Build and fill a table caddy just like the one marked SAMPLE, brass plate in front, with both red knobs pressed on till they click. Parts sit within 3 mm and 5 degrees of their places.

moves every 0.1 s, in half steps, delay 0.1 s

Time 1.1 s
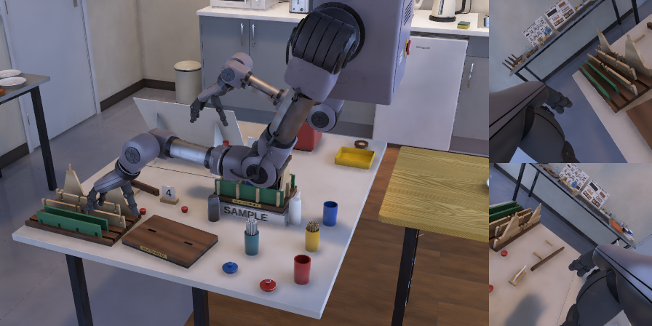C525 R467664673500600500407500537096t515488623i526605624m505606625r484606622l460602603e557639626 L410683565500600500593500463096t515512623i526395624m505394625r484394622l460398603e509634533

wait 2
Rr501490501l500498501
Rr504458494l505476507
Rr505437467l511447495
Rr504448447l512439467
Rr501476456l507460453
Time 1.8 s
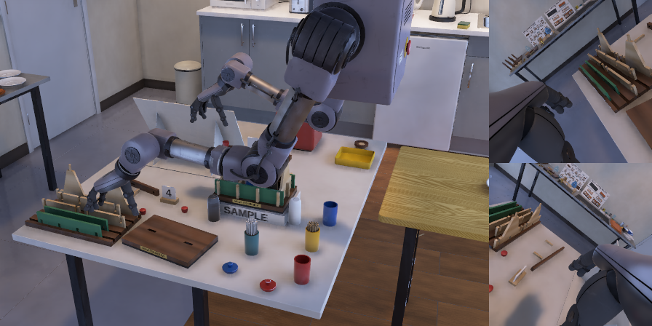C525 R467664673500600500407500537096t515488623i526605624m505606625r488564615l466576610e557639626 L410683565500600500593500463096t515512623i526395624m505394625r484394622l460398603e509634533

Rr500495478l502488465
Rr500499493l499502484
Rr500500495l500501494
L494492490
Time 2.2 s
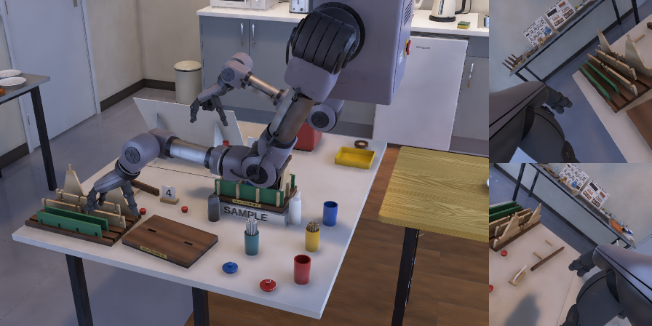C525 R467664673500600500407500537096t515488623i526605624m505606625r489539570l473537563e557639626 L410683565500600500593500463096t515512623i526395624m505394625r484394622l460398603e509634533

Rr500501498 L485480477504498497500
Rl500500499 L473462461506496497500
L466446449507494495500
L464434443510496494500
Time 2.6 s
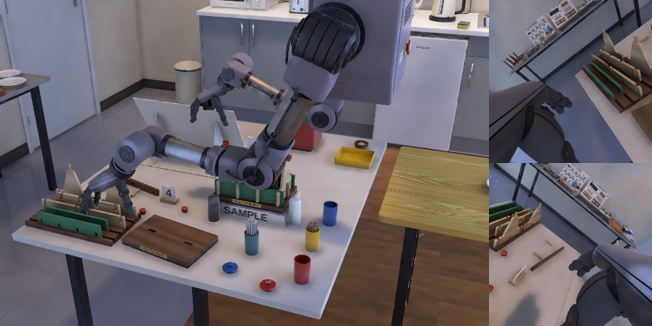C525 R467664673500600500407500537096t515488623i526605624m505606625r489540566l473537560e557639626 L407679561501600502593500465096t515512623i526395624m505394625r484394622l460398603e506634529

L467426442510498494500
L472422445508502493500
L477420448508504493500
L481414450507506495500
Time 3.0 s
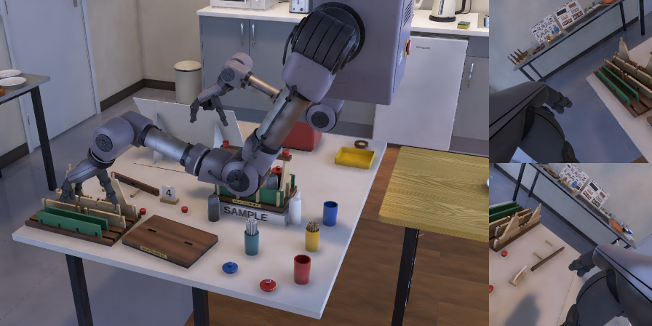C525 R467664673500600500407500537096t515488623i526605624m505606625r489540566l473538560e557639626 L400664549506599509594498466096t515512623i526395624m505394625r484394622l460398603e497633519

L489414452507508495500
L497412453505512496500
L503412454503514495500
L508416459502514496500
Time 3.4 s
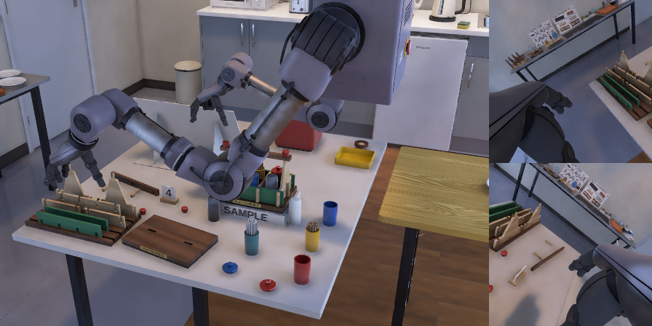C525 R467664673500600500407500537096t515488623i526605624m505606625r489540566l473538560e557639626 L398645538510599513592496460096t515512623i526395624m505394625r484394622l460398603e488629507

L513420462500514496500
L516436470499512497500
L513452475499510497500
L507474486499506497500
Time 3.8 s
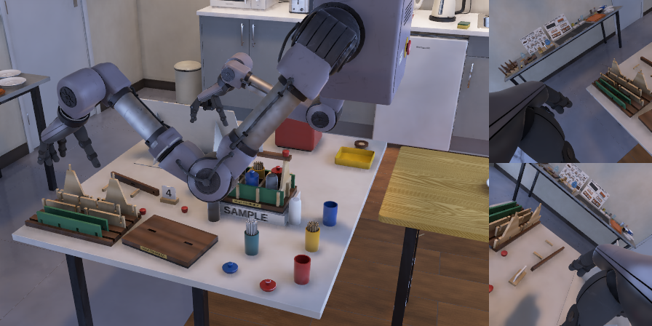C525 R467664673500600500407500537096t515488623i526605624m505606625r489540566l473538560e557639626 L401629530513598512587495451096t515512623i526395624m505394625r484394622l460398603e481624496

L503490495
hold
hold
hold
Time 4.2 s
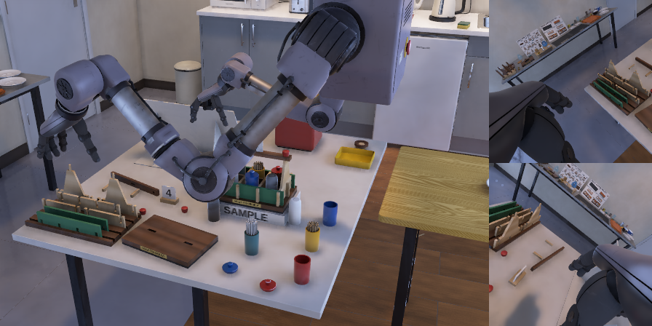C525 R467664673500600500407500537096t515488623i526605624m505606625r489540566l473538560e557639626 L402625528514598511586494449096t515512623i526395624m505394625r484394622l460398603e479622493

L500500500 B500499502
B499495507
B498490513
B497485520
B496481527
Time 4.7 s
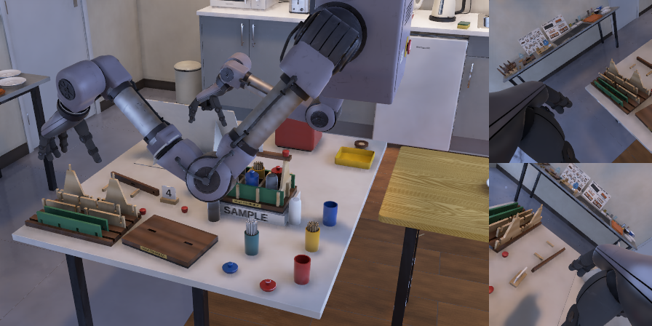C525 R466664673500600500406500535096t515488623i526605624m505606625r489540566l473538560e556639627 L403625527514598511587493450096t515512623i526395624m505394625r484394622l460398603e482622493

B495476534
B494471540
B493467545
B493463552
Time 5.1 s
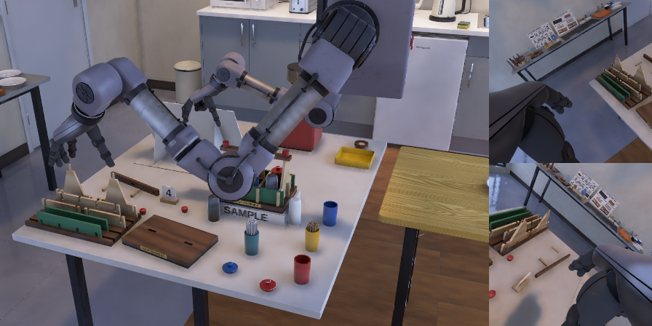C525 R460664671500600500403500526096t515488623i526605624m505606625r489540566l473538560e554639635 L412625520513598513591494459096t515512623i526395624m505394625r484394622l460398603e493622494

B492459558
B492456561
B491452566
B491448571
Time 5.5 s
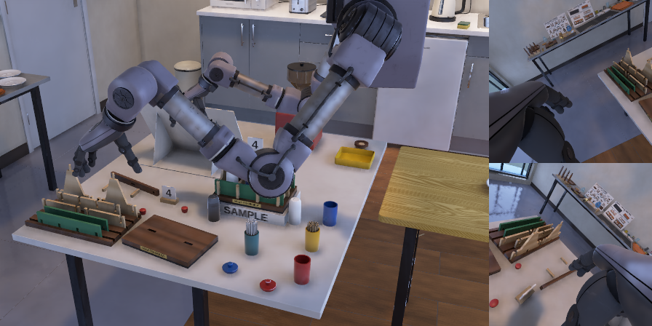C525 R451664667500600500400500509096t515488623i526605624m505606625r489540566l473538560e550639647 L428625510510598515597494475096t515512623i526395624m505394625r484394622l460398603e513622498

B491446575
B491444578
B491442580
B491441581
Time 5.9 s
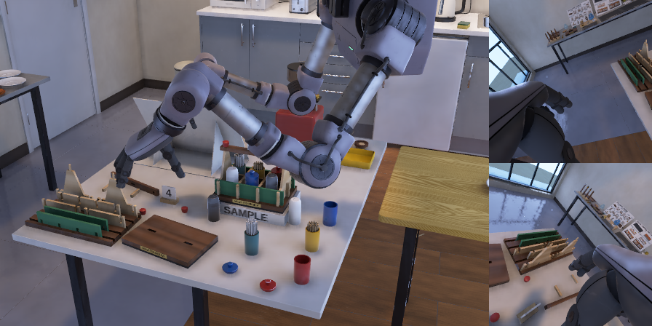C525 R439664660500600500401500487096t515488623i526605624m505606625r489540566l473538560e540639661 L452625501507598517600494497096t515512623i526395624m505394625r484394622l460398603e537622508

B490440584
B490439585
B490439584
B491438585
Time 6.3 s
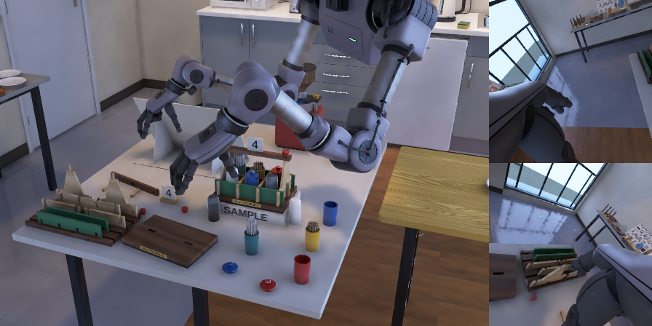C525 R429664648500600500407500463096t515488623i526605624m505606625r489540566l473538560e526639675 L481625498502598518597494522096t515512623i526395624m505394625r484394622l460398603e561622526

B491438585
B490439584
B490441582
B491442582
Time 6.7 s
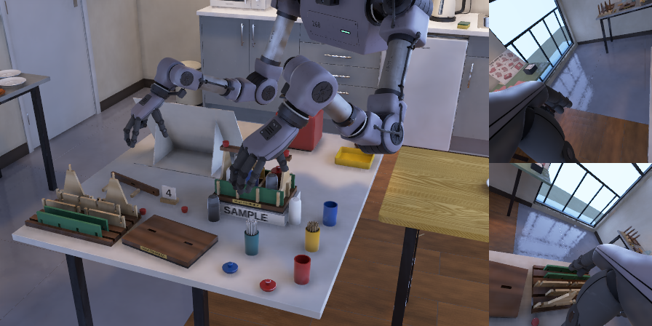C525 R421664635500600500419500441096t515488623i526605624m505606625r489540566l473538560e509639685 L509625502498598518589494545096t515512623i526395624m505394625r484394622l460398603e580622549

B491445576
B491447573
B491449571
B492452566
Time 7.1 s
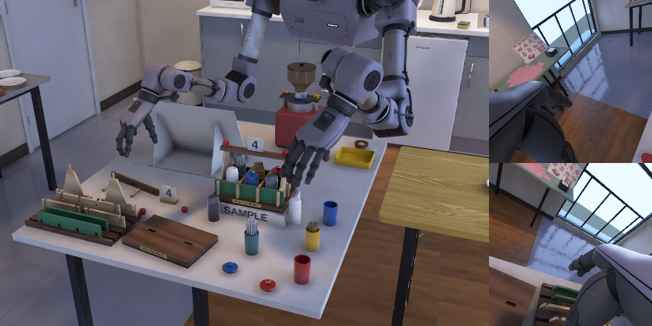C525 R418664620500600500436500424096t515488623i526605624m505606625r489540566l473538560e491639690 L534625512494598517576494565096t515512623i526395624m505394625r484394622l460398603e592622575

B492455563
B492459558
B493463552
B494467546
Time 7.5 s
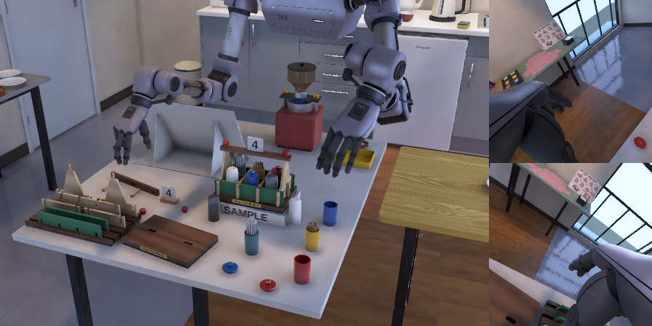C525 R417664609500600500451500413096t515488623i526605624m505606625r489540566l473538560e476639690 L552625524490598516562494578096t515512623i526395624m505394625r484394622l460398603e597622597

B494471539
B495476533
B496481527
B497485521
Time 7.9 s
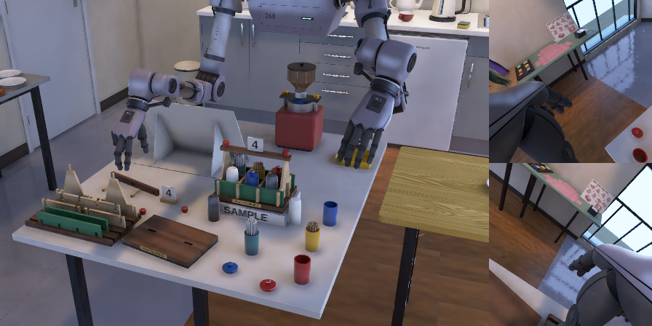C525 R418664601500600500462500407096t515488623i526605624m505606625r489540566l473538560e466639690 L562625534489598514552494585096t515512623i526395624m505394625r484394622l460398603e598622611

B497490514
B498495507
hold
hold
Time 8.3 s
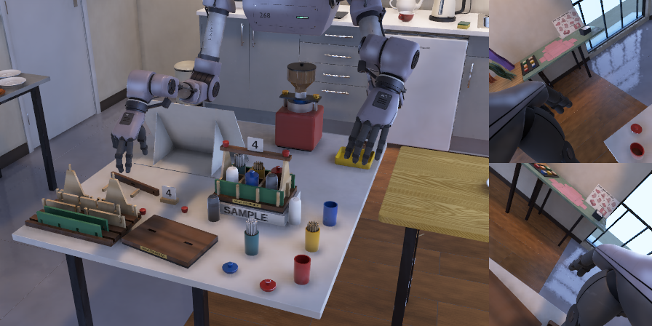C525 R419664599500600500466500406096t515488623i526605624m505606625r489540566l473538560e463639689 L565625538488598514548494587096t515512623i526395624m505394625r484394622l460398603e598622617

hold
hold
R485496512t500502501i500498501m500498500
R467494524t500505501i499495501m500494500
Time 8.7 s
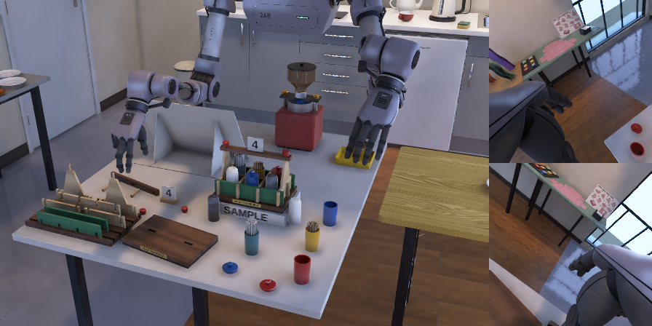C525 R419664598500600500466500406096t515488623i526605624m505606625r489540566l473538560e463639689 L565625538488598514548493587096t515512623i526395624m505394625r484394622l460398603e598622616

R447508538t500508501i499492501m500491500
R435526547t500510501i499490500m500490500
R430540554500502500500t500511500i499490500m500489500
R430546554t500511500i499490500m500489500
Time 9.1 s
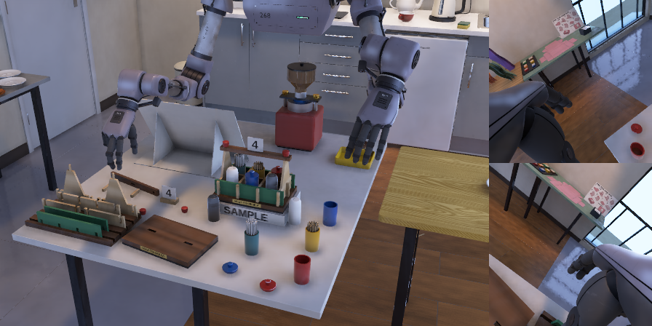C525 R408666606500600500466500406086t515496624i525597626m505598625r489540566l473538560e452638698 L565625538488598514548493587096t515512623i526395624m505394625r484394622l460398603e598622617

R430548552t500511500i499490500m500489500
R431550550t500511500i499489500m500489500
R434554549500502500500t500511500i499489500m500489500
R434558549t500511500i499489500m500489500
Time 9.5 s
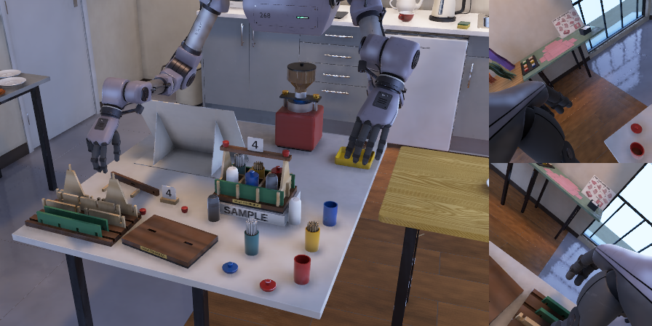C525 R393676617500600500466500406059t515509624i524583626m505584625r489540566l473537560e440633711 L565625538488598514548493587096t515512623i526395624m505394625r484394622l460398603e598622617

R434560549t500510500i499489500m500489500
R438562547t500509500i499489500m500489500
R441566544500502500500t500510500i499494500m500489500
R446570540t500509500i499494500m500495500
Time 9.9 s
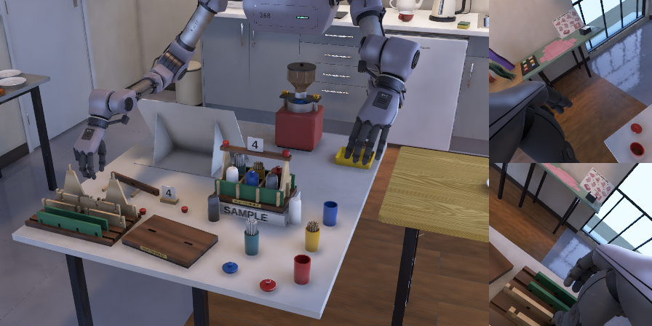C525 R379689627500600500465501406033t515522625i523570626m505570625r489540566l473537560e433629716 L565625538488598514548493587096t515512623i526395624m505394625r484394622l460398603e598622617

R453572534499502502500t500504500i500496500m500496500
R464572526i500498500m500499500
R480562517t500507498i500495499m500495499r500500499l500500499
R493542505t500501500i500499500m500499500r500500499l500501500
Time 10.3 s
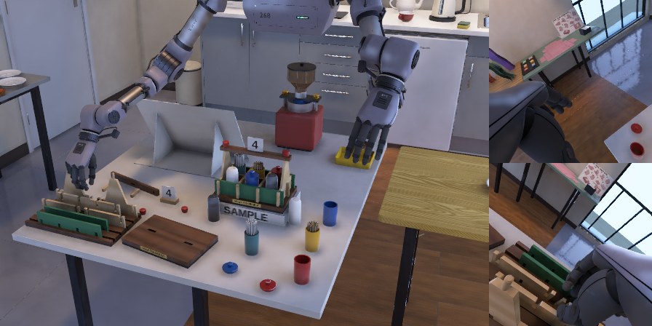C525 R369705635500600500464500407020t515529625i522564626m505564625r489540566l473537560e431628711 L565625538488598514548493587096t515512623i526395624m505394625r484394622l460398603e598622617

R500522500t500504499i500497499m500498499l500501500
Rt500498501i500501500m500502500r500500501l500500501
R500500500r500500501
hold
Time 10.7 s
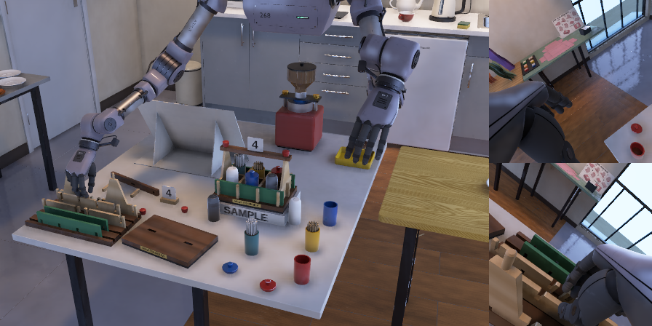C525 R368710636500600500464500407015t515532624i522562625m505562625r489540566l473538560e432628706 L565625538488598514548493587096t515512623i526395624m505394625r484394622l460398603e598622617

R500502500
R499518502
R501534503
R502538501
R502536501
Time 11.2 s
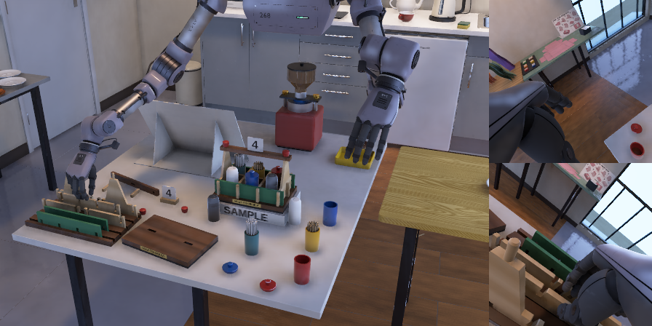C525 R368714636500600500464500407017t515530625i522562625m505563625r489540566l473538560e432628703 L565625538488598514548493587096t515512623i526395624m505394625r484394622l460398603e598622617

R500520500
hold
hold
Rt500503500i500499500m500499500
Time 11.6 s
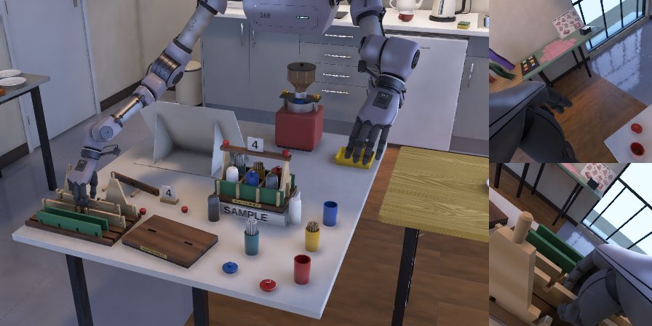C525 R368719636500600500464500407017t515530625i522562625m505563625r489540566l473538560e432628698 L565625538488598514548493587096t515512623i526395624m505394625r484394622l460398603e598622617

Rt500506500i500496500m500496500
Ri500495500
Rt500506500i500495500m500495500
Rt500505500i500495500m500495500
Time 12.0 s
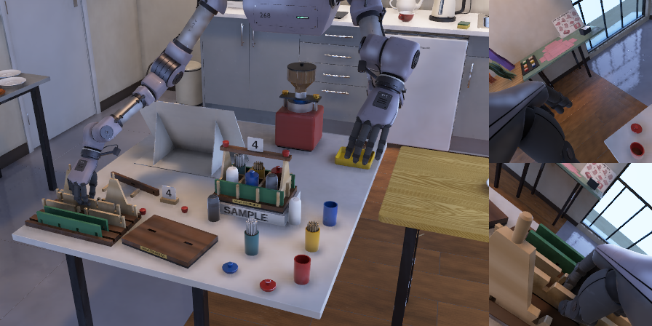C525 R368719636500600500464500407009t515536625i521559625m505560625r489540566l473538560e432628699 L565625538488598514548493587096t515512623i526395624m505394625r484394622l460398603e598622617

Rt500505500i500495500
Rt500502499i500499500m500499500
Rt501513495i500495497m500496497r500500498l500500498
Rt503523490i499490495m500491495r500500497
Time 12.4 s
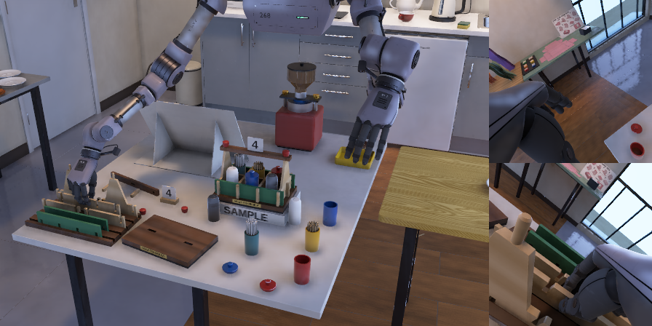C525 R368719636500600500464500407005t515537625i521557626m505557626r489540566l473538560e432628699 L565625538488598514548493587096t515512623i526395624m505394625r484394622l460398603e598622617

Rt504529486i499486493m500488493l500500497
R499496497t504527487i499485494r500500497
R498478499m500487494r500500497l500500498
R501454498t504526488l500500498
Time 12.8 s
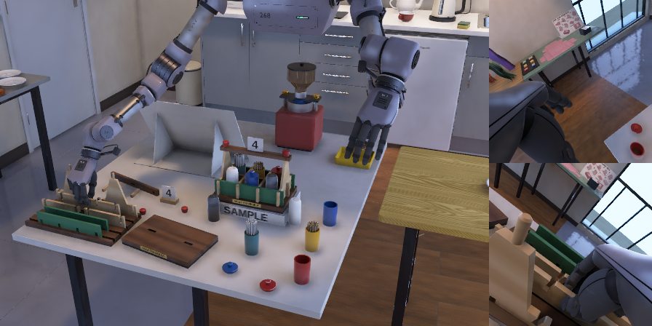C525 R368718636500600500464500407002t515540624i521557625m505557625r489540563l473538557e432628699 L566625538488598514548493587096t515512623i526395624m505394625r484394622l460398603e598622617

R513430493503502499500r500500497l500500498
R531418480506504497500
R554424465507504495500r500501497l500501498
R570442455507504495500
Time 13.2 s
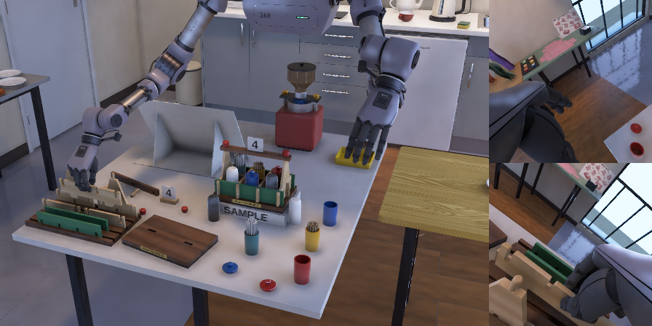C525 R373703633501600503462503408002t515540624i521557625m505557625r489540559l473538555e433629710 L565625538488598514548493587096t515512623i526395624m505394625r484394622l460398603e598622617

R584460447509502496500
R590474443509502496500r500501498l500501498
R589484440507504495500
R592492439507504495500
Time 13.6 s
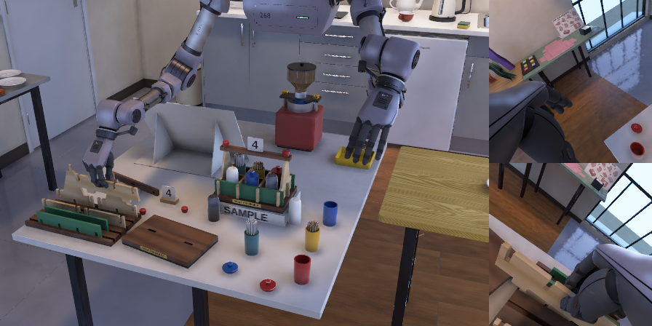C525 R391695622504600509460510409002t515540624i521557625m505557625r488542557l473539553e441634708 L565625538488598514548493587096t515512623i526395624m505394625r484394622l460398603e598622617

R594502440510504494500
R594506440510504494500t504525488m500487493r500501500l500501499
R593514442509502496500
R590520443509502496500
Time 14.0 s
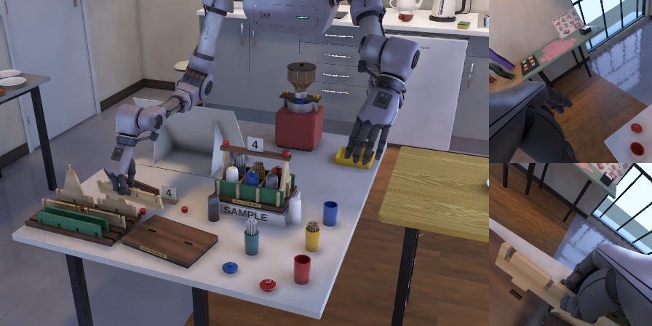C525 R411695610509599515458517411002t515540624i521557625m505557625r488542556l472540551e456639695 L565625538488598514548493587096t515512623i526395624m505394625r484394622l460398603e598622617

R590528443509504496500
R587534444509504496500
R578546450506502497500
R567556458506502497500
